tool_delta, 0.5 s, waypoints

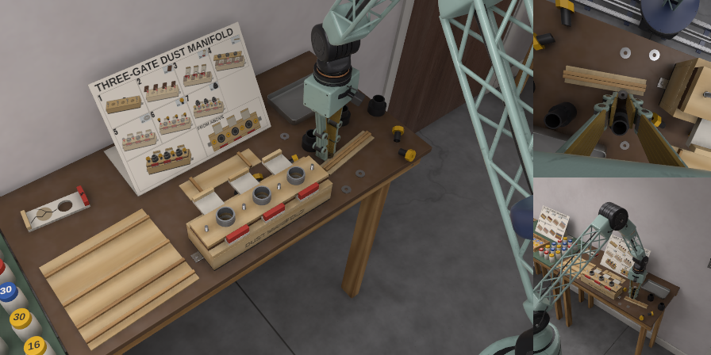R 174 1093 1016, 3 100 -5, -67 -2 -74, 22. Camera 1117, 1 77 64, 100 -1 0

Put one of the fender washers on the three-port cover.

R500500491501500500491
